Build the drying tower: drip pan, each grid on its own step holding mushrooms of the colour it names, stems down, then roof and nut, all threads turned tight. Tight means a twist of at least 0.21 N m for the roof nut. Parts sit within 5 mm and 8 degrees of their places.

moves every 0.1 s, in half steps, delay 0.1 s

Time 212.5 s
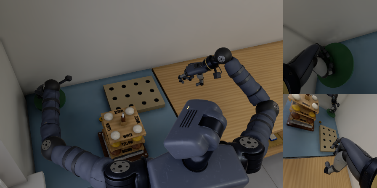C550 R576741471500600499401500516036t515512611i515582612m506544574r490540566l479539559e655730430 L403781472499600500567501426012t518472607i518436608m506455563r490457556l478458551e431738373

L585432480500530500500
L587434481498532499500
L584432482499532497500
L584432482499532497500
L585432480498532499500
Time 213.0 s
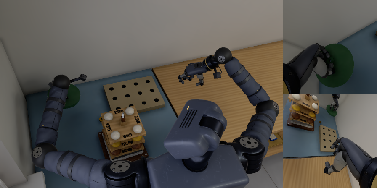C550 R576741471500600499401500516036t515512611i515582612m506544574r490540566l479539559e655730430 L425763467500600500543501410012t518473607i518436608m506455563r490457556l478458550e426735367

L585432480500532500500e493474500
L587432481501532498500e496476507
L588434479499532497500
L590438481498532499500
L592440482498532499500
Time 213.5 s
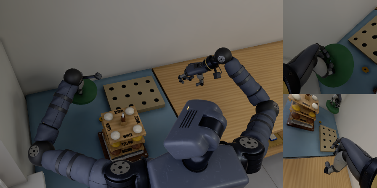C550 R576741471500600499401500516036t515512611i515582612m506544574r490540566l479539559e655731430 L449746461500600500515500401012t518473607i518436608m506455563r490457556l478458550e426730369

L594442481498532499500
L595444479500532500500
L594446478501530498500
L594448478499530497500
L594446478498532499500
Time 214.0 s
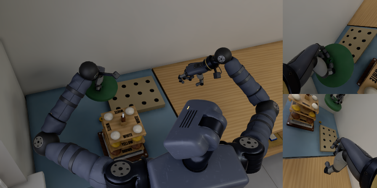C550 R576741471500600499401500516036t515512611i515582612m506544574r490540566l479539559e655731430 L474731455500600500486500401012t518473607i518436608m506455563r490457556l478458550e430726379

L594446478500532500500
L593448480500530500500
L583454481498528499500t498493496
L570460482498524499500e527472536
L551470487501516498500
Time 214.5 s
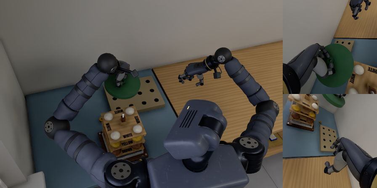C550 R576741471500600499401500516036t515512611i515582612m506544574r490540566l479539559e655730429 L499717450500600500458500409012t518473607i518436608m506455563r490457556l478458550e439718392

L530482493501510498500
L512494496
L503496499
L500498500
hold
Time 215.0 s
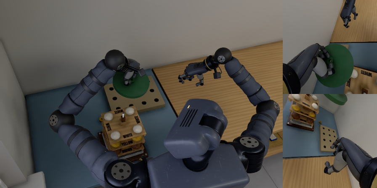C550 R576741471500600499401500516036t515512611i515582612m506544574r490540566l479539559e655730429 L504714448500600500453500412012t517472607i518436608m506455563r490457556l478458550e441717394

hold
hold
L498500499
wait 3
B500500503
B498500514
